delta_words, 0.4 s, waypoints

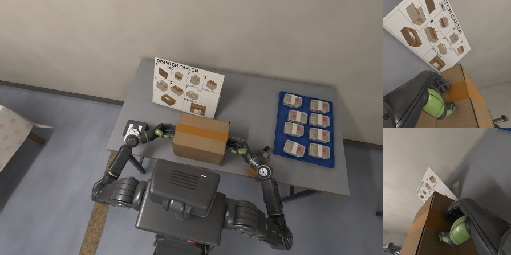R 189 1018 391, -97 0 24, 23 29 93, 35, tips 15 21 124, 21 72 125, 4 72 125, -12 73 122, -28 75 109. L -99 1019 461, 97 0 -24, -23 -30 -93, 36, tips 15 -22 124, 21 -73 125, 4 -72 125, -13 -73 122, -28 -75 109. Base. Camera 1977, 0 90 43, 100 0 0

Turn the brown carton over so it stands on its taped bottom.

R left 2 up 23 away 16 tipnear 15 ccw 1 tipleft 3 open 1t500500500i500500500m500501500 L right 7 up 23 away 12 tipnear 16 tipleft 4 close 1t500500500i500501500m500500500l500500500 B500500500
